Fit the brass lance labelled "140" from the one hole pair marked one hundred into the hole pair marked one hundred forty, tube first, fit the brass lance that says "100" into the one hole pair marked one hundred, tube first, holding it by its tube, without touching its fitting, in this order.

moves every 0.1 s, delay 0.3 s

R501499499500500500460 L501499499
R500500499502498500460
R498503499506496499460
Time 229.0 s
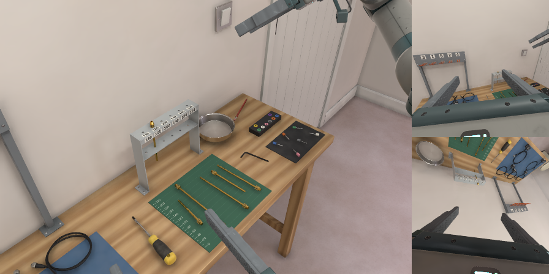C541 R521588452417555505471466411128e627590503 L484601317449512585584489552128e551668236

R493508498513492498460
R488513498521487496460
R483518498527482494481
R480521498531479493500
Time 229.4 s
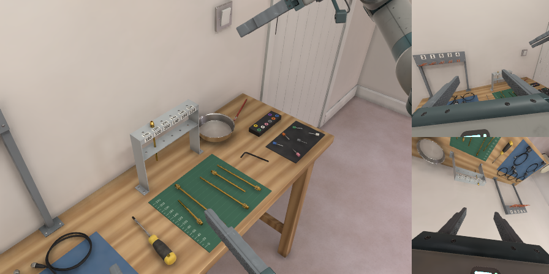C541 R520589452417556505474469408067e627590503 L484601317449512585584489553128e551668236

R480521498532477493500
R480521499532476494500
R480521498532475493500
R480522498532475493500
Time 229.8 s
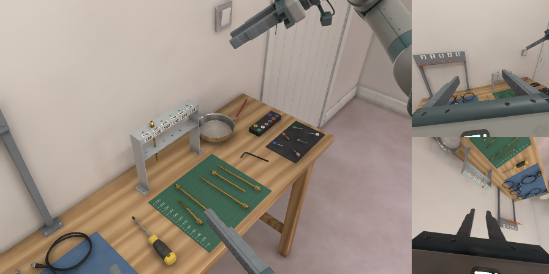C541 R514594452420560506490497401034e621590504 L484601317449512585584489553128e551668236

R479522498532475493500
R480522498531475493500
R480521499530474493500
R480521498530474493500
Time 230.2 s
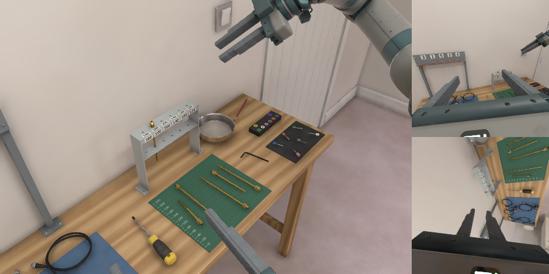C541 R507602452423564507521535409034e612591504 L484601317449512585584489553128e551668236

R480522498530473492500
R480522498530473492500
R480522498529472492500
R480521499528472492500
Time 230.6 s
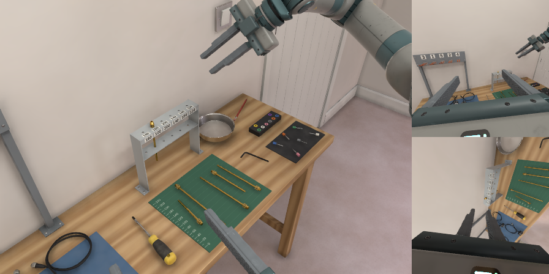C541 R498611452428569508553563443034e603594503 L484601317449512585584489553128e551668236

R480521499528471492500
R480521498527471492500e475508494
R480522498527471492500e475507493
R480521498527470492500
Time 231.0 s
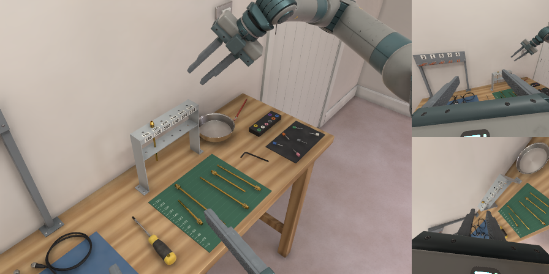C541 R490620452432573509572568489034e594598502 L484601317449512585584489553128e551668236

R480521498526469492500
R480521499526469492500
R480521499525469492500 L502499499
R480521498525469492500
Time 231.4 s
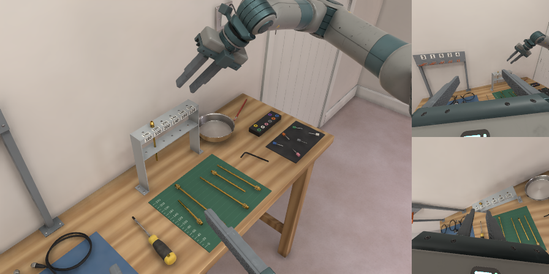C541 R484627451436577510575558531034e586600500 L484601317449512585584489553128e551668236

R479521498525468491500
R480521498526466491500
R481520499523468491500
R483520499519473493500
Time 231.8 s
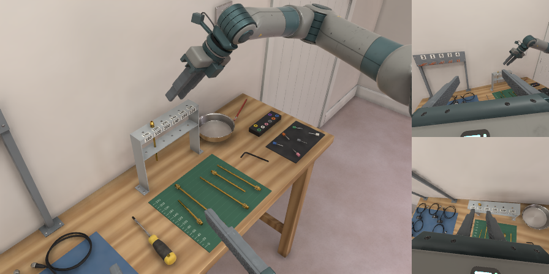C541 R476635451441580510560535572034e579603497 L484601317449512585584489553128e551668236

R486516499512482495500
R491512500
R495506499
hold
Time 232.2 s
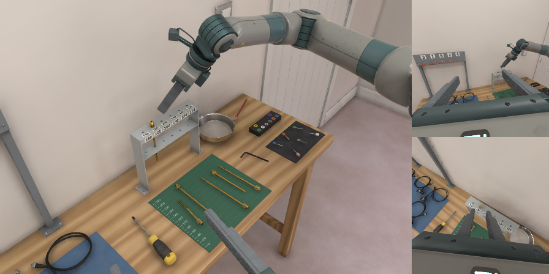C541 R468644451446584511527504596034e571606494 L484601317449512585584489553128e551668236

R500499499501500501500
hold
hold
hold
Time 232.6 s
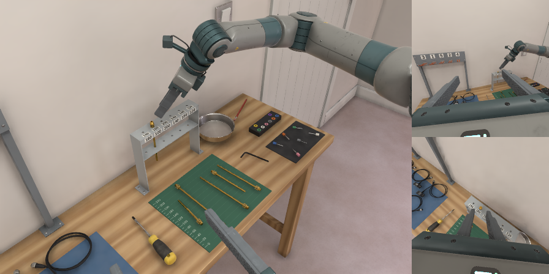C541 R466646451447584511522501598034e569607493 L484601317449512585584489553128e551668236

hold
hold
R503498499
R503497498
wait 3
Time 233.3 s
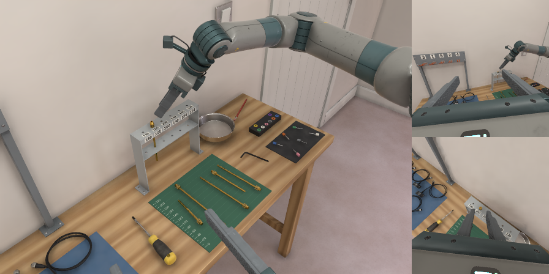C541 R466646451447584512522500598034e569607493 L484601317449512585584489553128e551668236

hold
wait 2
R498503500500500500494
R494509501
R488517503
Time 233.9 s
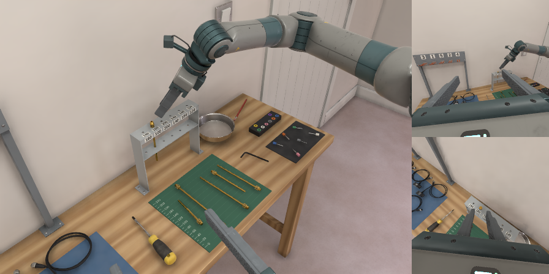C541 R466646451447584512522500598034e569607493 L484601317449512585584489553128e551668236

R484523504
R484524503500500500500
R486521502
R490516502
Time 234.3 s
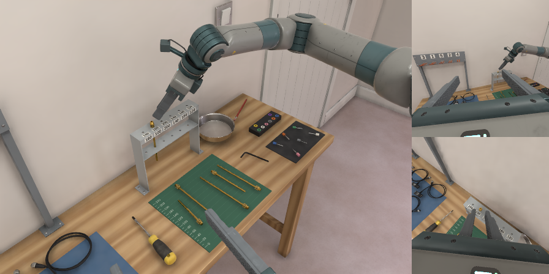C541 R463650452447584512522500598028e568608492 L484601317449512585584489553128e551668236

R493512501
R495508501
R496506500
hold
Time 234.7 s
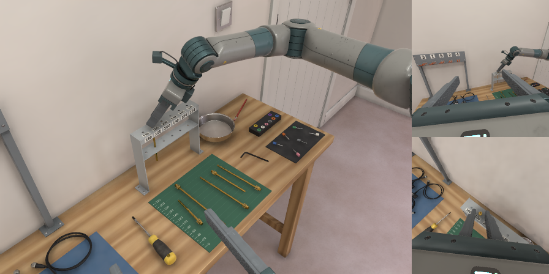C541 R458658453447584512522500598028e566611491 L484601317449512585584489553128e551668236

hold
hold
R501499499500500500472
hold
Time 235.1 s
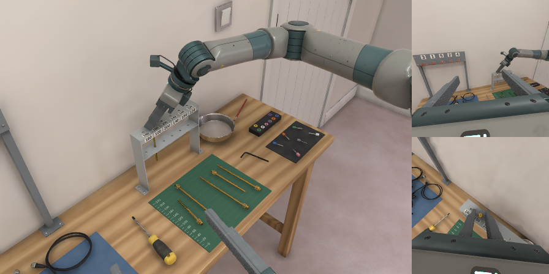C541 R456660454447584512522500598028e565612490 L484601317449512585584489553128e551668236

hold
hold
hold
hold
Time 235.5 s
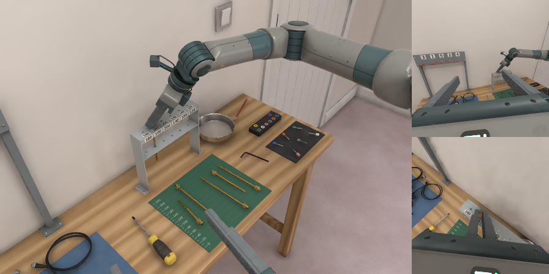C541 R456660454447584512522500598011e565612490 L484601317449512585584489553128e551668236

R502493499
R502484499
R501468499
R501453499
R501444499e491481497
R501441499e488478495
R501441499
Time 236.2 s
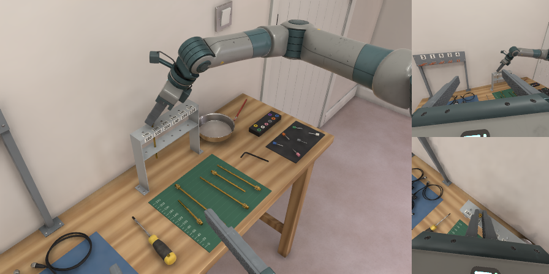C541 R456656454447584512522500598011e564611490 L484601317449512585584489553128e551668236

R501442499
R501450499
R501460499
R502472500
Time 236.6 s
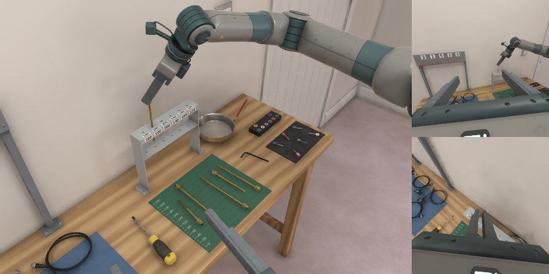C541 R456636454447584512522500598011e562604489 L484601317449512585584489553128e551668236

R505482503
R512487510
R519490518
R525492526
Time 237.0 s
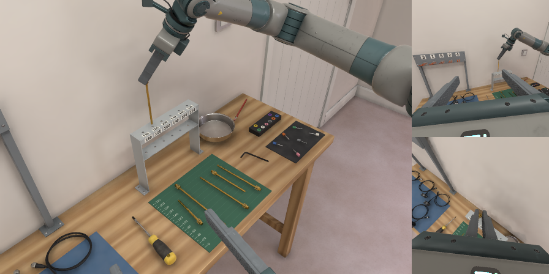C541 R456623454447584512522500598011e559599487 L484601317449512585584489553128e551668236

R527496528
R524501524
R517504517
R510505509
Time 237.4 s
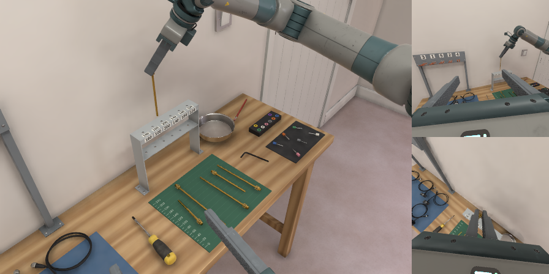C541 R460618458447584512522500598011e564597491 L484601317449512585584489552128e551668236

R505504503
R503502500
hold
hold
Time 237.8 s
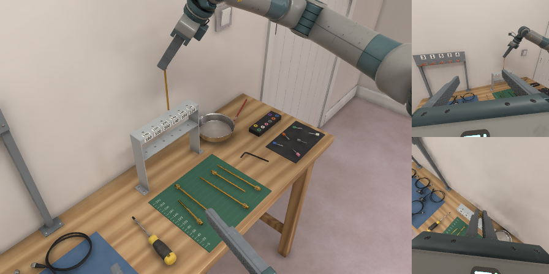C541 R468619467447584512522500598011e573598495 L484601317449512585584489552128e551668236

hold
R501499499
hold
hold
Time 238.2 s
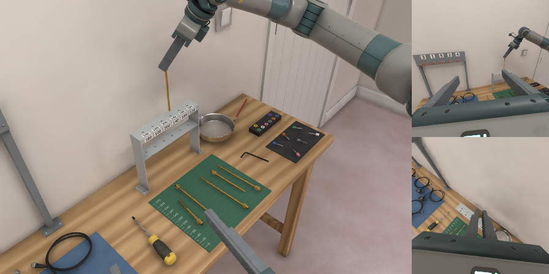C541 R469620467447584512522500598011e573598495 L484601317449512585584489552128e551668236

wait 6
R501505498
R501511498
R502512499
R502509499
R502505499
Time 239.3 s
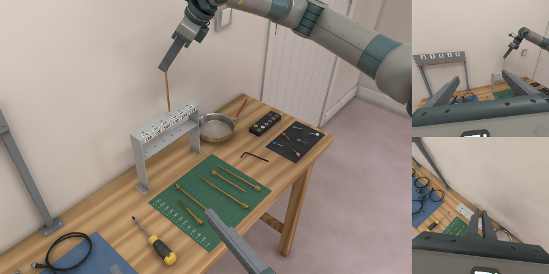C541 R468621467447584512522500598011e573598495 L484601317449512585584489552128e551668236

R501504499
R501503499
R501503499
hold
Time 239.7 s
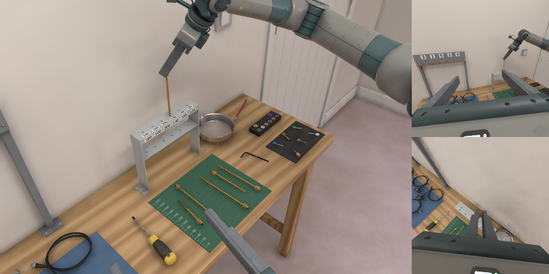C541 R469625467447584512522500598011e575599496 L484601317449512585584489552128e551668236

hold
R501498498500500500500
hold
hold
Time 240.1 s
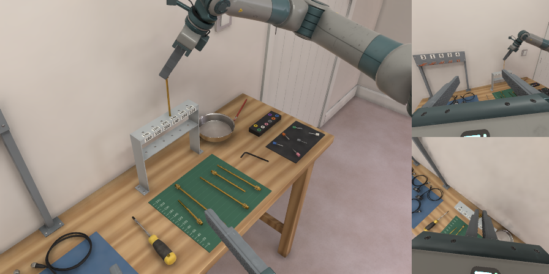C541 R468626467447584512522500598011e575599496 L484601317449512585584489553128e551668236

hold
hold
R502507499
R502516499
R501529499
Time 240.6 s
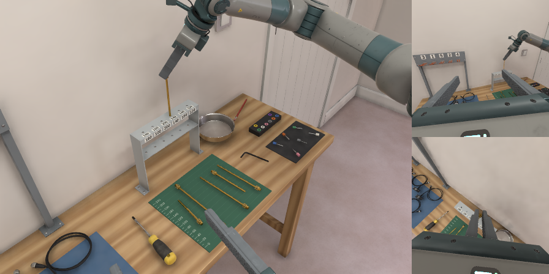C541 R468626467447584512522500598011e575599496 L484601317449512585584489553128e551668236

R501536499
R501535499
R502529499
R502520499
